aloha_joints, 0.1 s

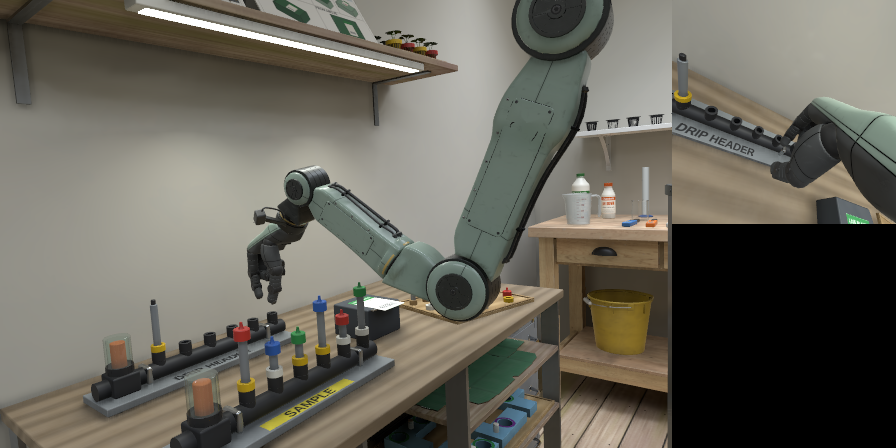R joints 8 17 110 -10 -88 18, 657 -99 143, 7 4 -100, 88 -48 5, 17, tips 19 31 148, 20 82 150, 8 52 89, -13 49 79. Torso joints 655. Base. Camera 102 762 378, 40 -91 -10, -92 -40 -6
[0.147, 0.289, 1.925, -0.170, -1.539, 0.315, 0.15, 0.019, 0.031, 0.148, 0.020, 0.082, 0.150, 0.008, 0.052, 0.089, -0.013, 0.049, 0.079, 0.655, 0.000, 0.000, 0.000]

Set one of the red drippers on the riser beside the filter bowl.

[0.263, 0.249, 2.005, -0.084, -1.570, 0.194, 0.15, 0.019, 0.031, 0.148, 0.020, 0.081, 0.150, 0.007, 0.052, 0.090, -0.013, 0.049, 0.078, 0.655, 0.000, 0.000, 0.000]
